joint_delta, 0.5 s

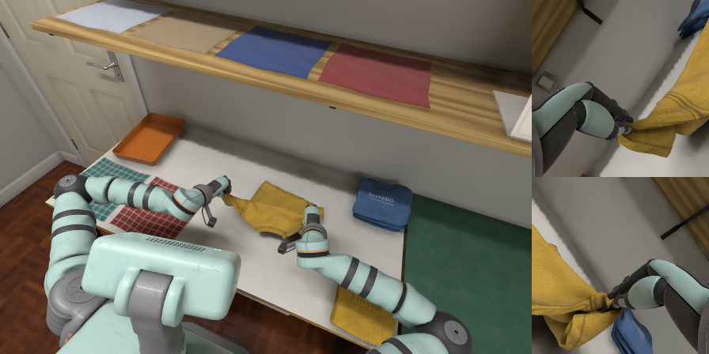R joints 87 69 -63 132 53 -89 102, 566 -133 960, 50 0 -87, 84 23 49, 0, tips 8 37 105, 18 40 105, 2 45 107. L joints 84 72 -64 132 49 -83 100, 570 149 946, 50 0 -87, -84 25 -48, 0, tips 9 -32 105, 18 -39 104, 2 -41 107. Torso joints 144. Base. Camera 76 -150 1641, 64 22 -74, 38 -93 5

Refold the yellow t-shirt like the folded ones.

R474509494565522450550500t510541473i496474483m503482489 L478504495552522455540500t509460474i495526482m503517489 B500500500
